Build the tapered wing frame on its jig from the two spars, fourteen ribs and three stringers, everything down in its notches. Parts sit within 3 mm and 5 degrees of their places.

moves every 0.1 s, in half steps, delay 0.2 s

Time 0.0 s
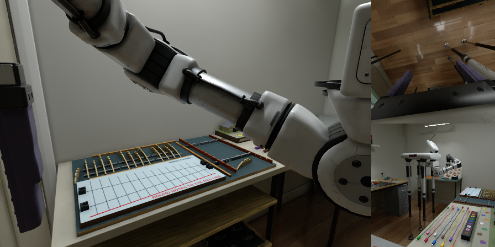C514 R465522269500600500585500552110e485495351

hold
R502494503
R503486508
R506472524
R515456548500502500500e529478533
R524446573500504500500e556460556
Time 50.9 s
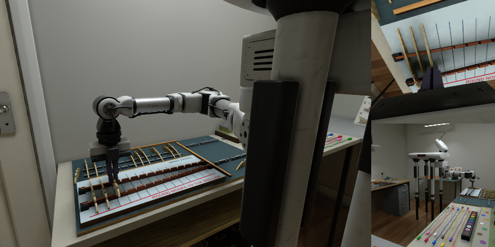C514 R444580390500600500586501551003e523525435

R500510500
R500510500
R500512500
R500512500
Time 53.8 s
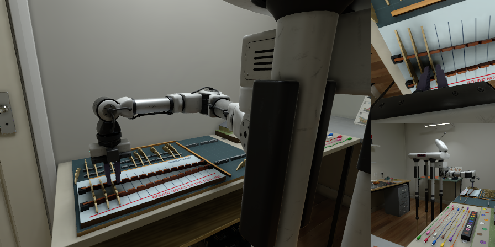C514 R444581391500600500588500548015e523525435

R503500567500576500500
R506500575500586500500
R507500579500590500500e529504505
R505500580500592500500
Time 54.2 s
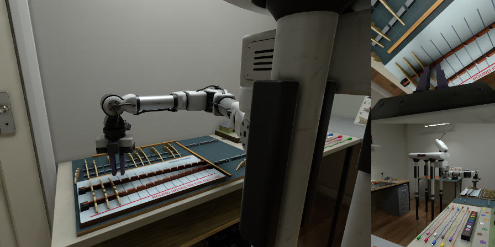C514 R444580403500600500600500502015e528523436

R505502580501592502500
R505500580501592502500
R505500580500592500500
R505500580500592500500
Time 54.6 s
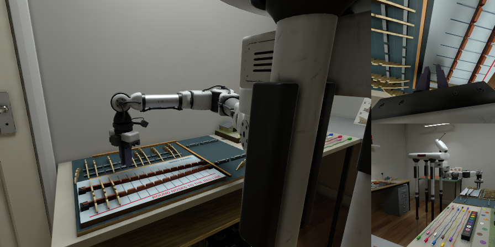C514 R445580420500600500578500438015e534523437

R505500580502592499500
R505500580502592499500
R507500579501592502500
R507500579501592502500
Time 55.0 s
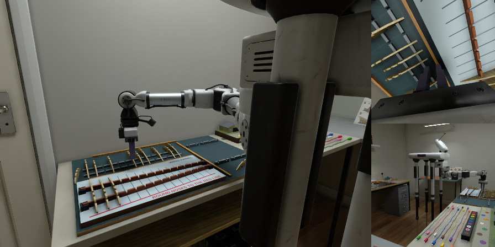C514 R446580438501600500521499402015e537522437

R505500580500592500500
R504500579500592500500e490502499
R504502576502588499500e487504499
R506506563502572499500e487504499
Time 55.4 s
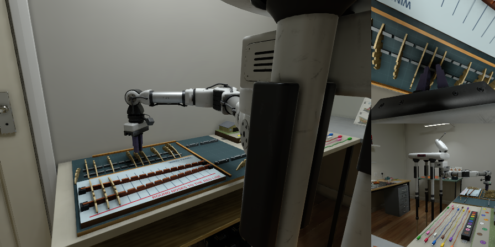C514 R448580455500600499454499411015e537521437

R503510548503556501500e490506499
R501512531501536502500
R500510514500518500500
R501506504
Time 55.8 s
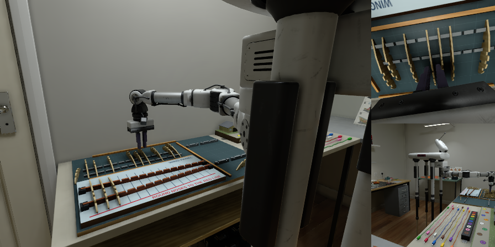C514 R448582467500600499417500444015e534523437

hold
hold
hold
R500508500
R500516500
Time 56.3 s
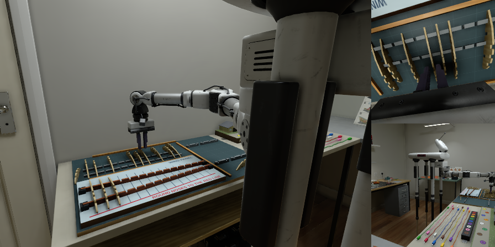C514 R449583468500600499414500448015e533523437

R499526498
R499530498
R500528500
R500520500
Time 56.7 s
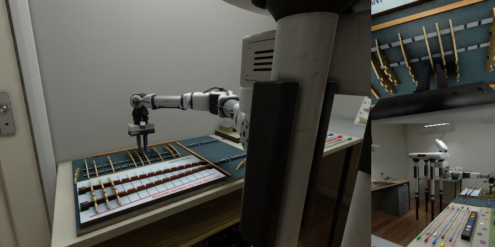C514 R448587468500600499415500448015e533525437

R500510500
R500504500500500500484
R500500500
hold
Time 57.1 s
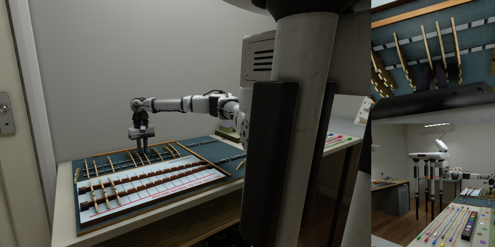C514 R448590468500600499415500448015e533527437

hold
hold
hold
R500498500
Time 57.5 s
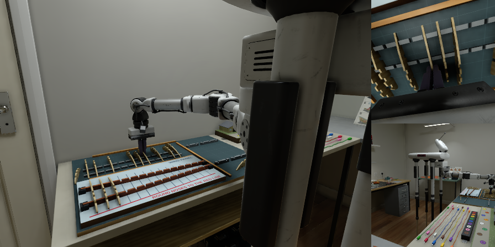C514 R448590468500600499415500448003e533527437

R500490500
R500480500
R502466499
R501454497500498500500
R500452488500486500500
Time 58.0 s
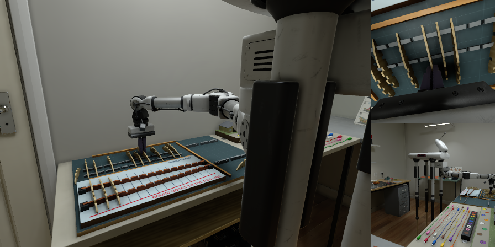C514 R448587468500600499415500448003e533526437

R499458477500472500500
R501474458500452500500
R502486444500432500500
R501496432500418500500
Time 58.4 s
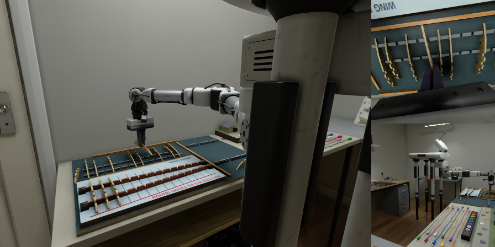C514 R449578465500600500423500436003e534521437

R502500427499412498500
R500502423499408498500
R500500423499408498500
R501500425498408501500
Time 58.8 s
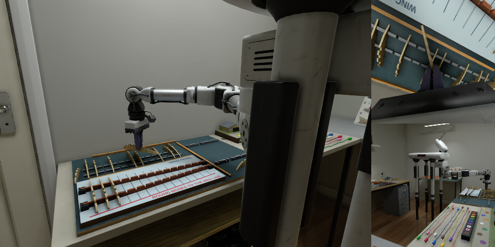C514 R449577450501600500474500403003e538520437

R501500425498408501500e506510501
R503500424499408498500e498512501
R500500423499408498500
R500500423500408500500
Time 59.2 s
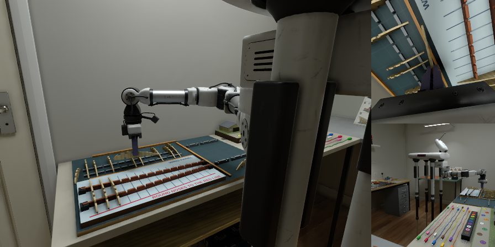C514 R449577434500600500542500409003e540521437

R501502425500408500500
R503500424499408498500
R503500424499408498500
R501500425499408498500
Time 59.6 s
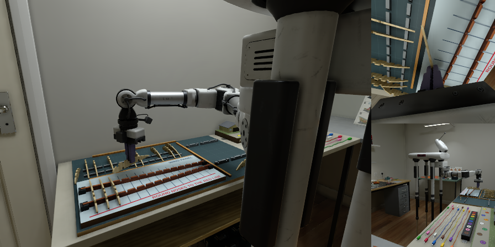C514 R449577417500600501590501456003e538522437

R499500426497410499500
R501500432498420501500
R502502444500432500500
R501508461500452500500e482512498
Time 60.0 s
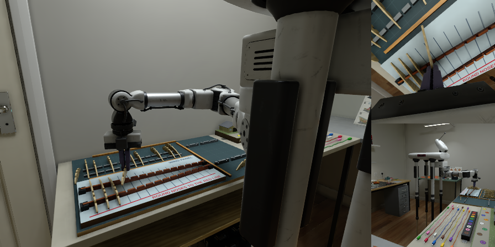C514 R450577401500600500598500522003e534522437

R499514477499472498500e491518501
R501516490500488500500
R501512497
R500508500
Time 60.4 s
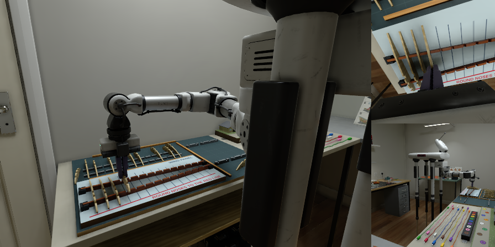C514 R450579394500600500586500551003e530525437

hold
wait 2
R500502500
R500506500
R500508500
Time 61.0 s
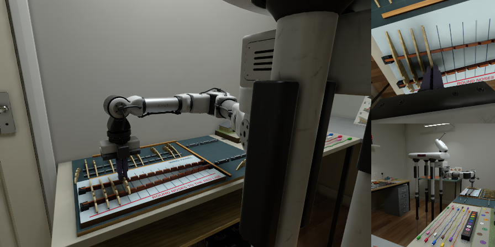C514 R450580394500600500586500551003e530526437

R500510500
R500512500
R500512500
R500510500
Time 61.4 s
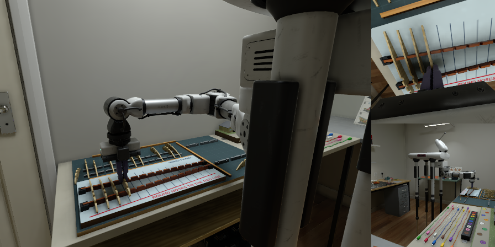C514 R450582394500600500586500551003e530526437

R500512500
R500514500
R500514500
R500514500
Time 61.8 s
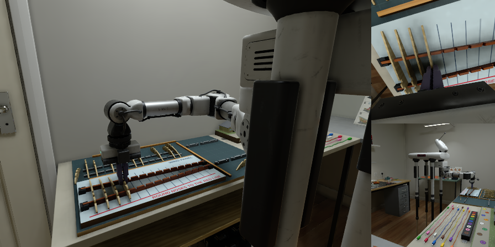C514 R450584394500600501586500551003e530527437

R500514500
R500516500
R500520500
hold
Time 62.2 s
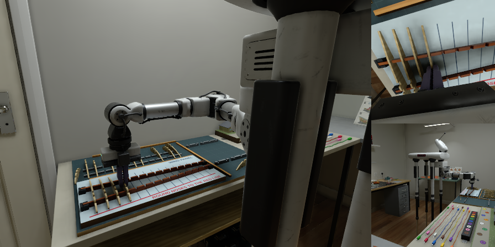C514 R450586394499600500586500551003e530528437

hold
hold
R500510500
R500506500499500498512
R500504500
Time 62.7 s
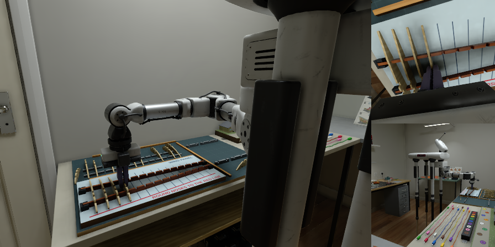C514 R450586394499600500586500551003e530528437

hold
hold
R500498500
R500490500
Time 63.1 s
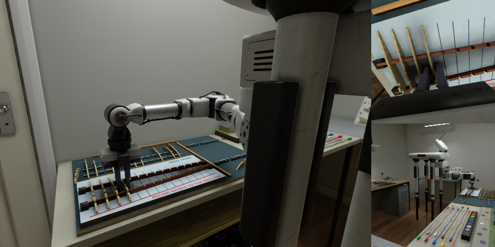C514 R450587394500600500586500551015e530529437

R500482500
R501474502500502500500
R503468508500508500500
R508476523500522500500
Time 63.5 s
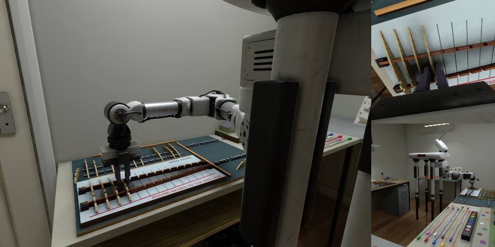C514 R450584394500600500586500551015e530528437

R513488542500538500500
R520496563500560500500
R527500581500578500500
R532500592500586500500
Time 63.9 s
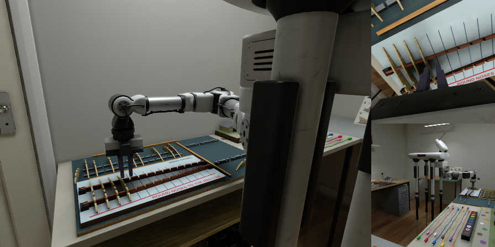C514 R452580400500600500595500532015e534525437

R534500595500590500500e560504501
R534500595500592500500
R531500595500592500500
R531500595502592499500
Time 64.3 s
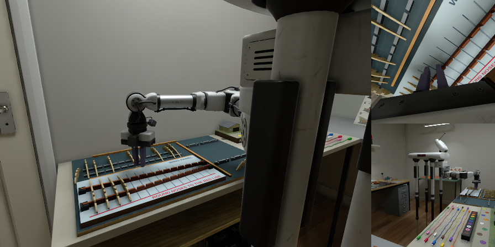C514 R459580420500600499595500468015e546525438

R531500595502592499500
R532500596503592501500
R532500596501592502500
R534500595500592500500
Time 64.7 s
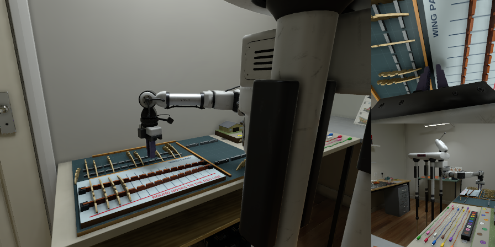C514 R465580440500600500552499415015e555524437

R533500593500592500500e509502499
R531500595502592499500e504504499
R531502595502592499500
R530502593502590499500
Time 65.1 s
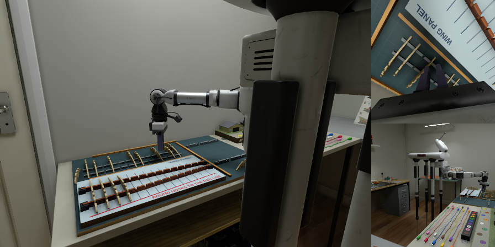C514 R472580461500600499486499401015e560523436

R529502588501586502500
R526504576501572502500
R521510558502556499500
R511512536502534499500
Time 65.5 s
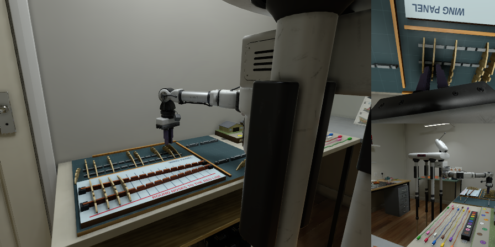C514 R479580480500600499429499430015e559524436

R504510517500518500500
R502506506
hold
hold
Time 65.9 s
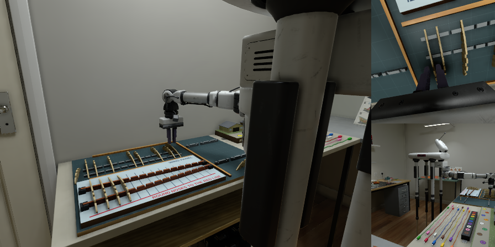C514 R481583487500600499414499448015e557525437

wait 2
R500508500
R500516500
R500526500
R500530500
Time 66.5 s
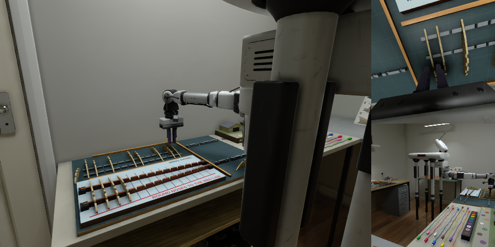C514 R481583487500600499414499448015e557525437

R500526500
R500520500
hold
R500504500500500500484
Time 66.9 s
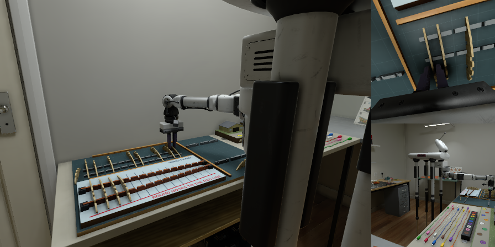C514 R481589487500600499414499448015e557528437

hold
hold
hold
hold
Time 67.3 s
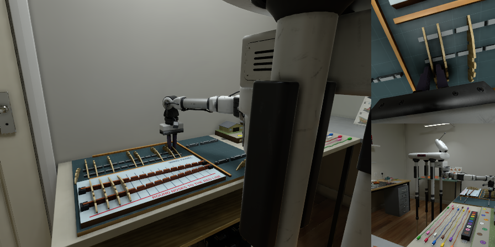C514 R481590487500600499414499448015e557528437

hold
R500498500
R500490500
R500480500
R499466498
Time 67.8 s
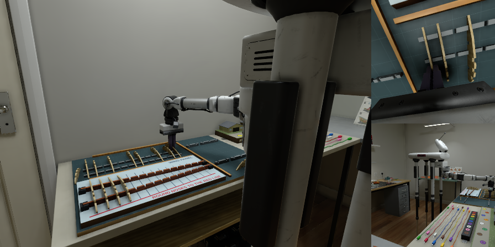C514 R481590487500600499414499448003e557528437

R498454497500496500500
R496452486500486500500
R493458471500472500500
R487474451500450500500
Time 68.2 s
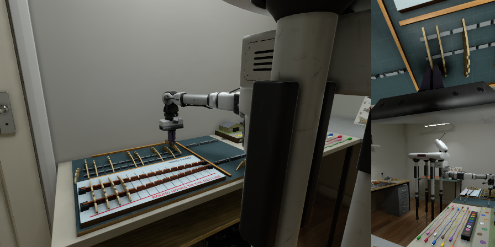C514 R481583487500600499415499447003e557525437

R479488432500432500500
R478496419500420500500
R476498413500412500500
R474500409499408498500e504506499
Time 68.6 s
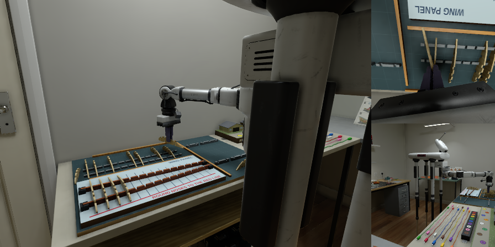C514 R478577477500600500438500422003e559522436

R474500409499408498500e498510501
R474502409497408499500
R474500409498408501500
R474500409498408501500
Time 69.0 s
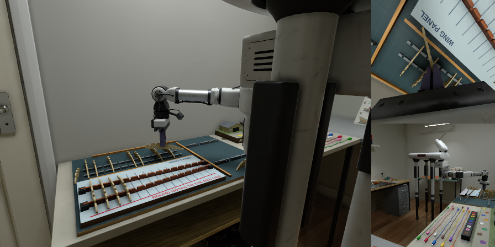C514 R473577458501600501500501400003e561522436

R473500408500408500500
R475502407499408498500
R476500408499410498500
R474500409498410501500
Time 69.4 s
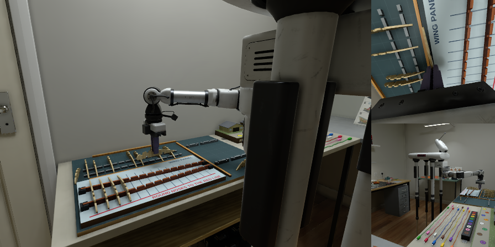C514 R468577438500600501564501423003e558523436

R475500411498408501500
R475500411500408500500e454512504
R475500411500410500500
R476500420499420498500
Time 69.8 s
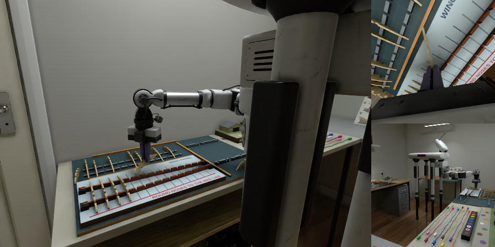C514 R462577419500600500598500481003e551523437

R482502433499432498500
R488508453500452500500
R492514474498472501500
R497516488498488501500
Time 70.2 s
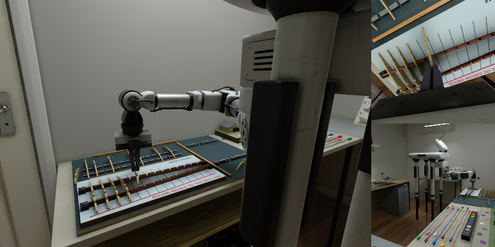C514 R457577401500600500592500540003e540524438

R498514497
R500506500500500500500
hold
R500500500
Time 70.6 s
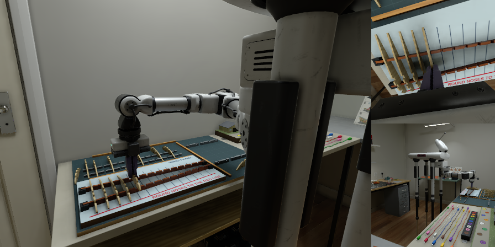C514 R456580398499600500586501551003e538526438

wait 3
R500502500
R500506500
R500510500
R500510500
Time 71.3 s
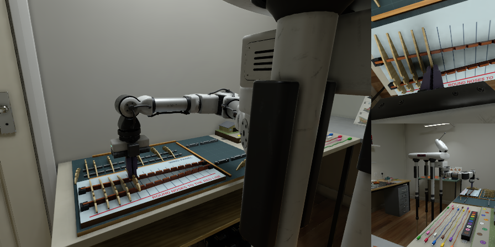C514 R456581398500600500586501551003e538526438

R500510500
R500512500
R500512500
R500514500
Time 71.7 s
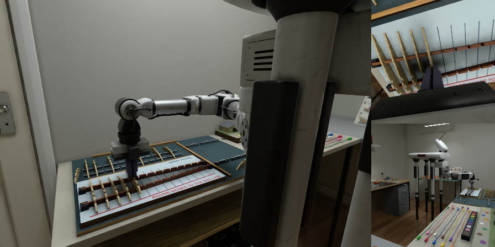C514 R456583398500600500586500551003e538527438

R500514500
R500514500
R500514500
R500516500
